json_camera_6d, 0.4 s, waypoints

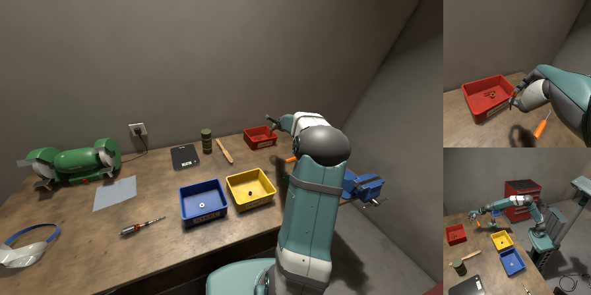R 301 -105 880, -25 39 89, 66 -60 45, 2, tips 16 38 123, 15 65 125, 7 45 63. Base. Camera 1597, 0 -77 -64
{"arm": {"position": [0.301, -0.105, 0.880], "rotation": [-0.705, -0.701, 0.107, 0.663, -0.597, 0.452], "gripper": 0.002, "thumb": [0.016, 0.038, 0.123], "index": [0.015, 0.065, 0.125], "middle": [0.007, 0.045, 0.063]}, "base": [0.000, 0.000, 0.000]}

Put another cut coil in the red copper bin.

{"arm": {"position": [0.282, -0.155, 0.970], "rotation": [-0.781, -0.621, 0.069, 0.578, -0.676, 0.456], "gripper": 0.000, "thumb": [0.022, 0.080, 0.096], "index": [0.027, 0.014, 0.090], "middle": [0.007, 0.044, 0.063]}, "base": [0.000, 0.000, 0.000]}
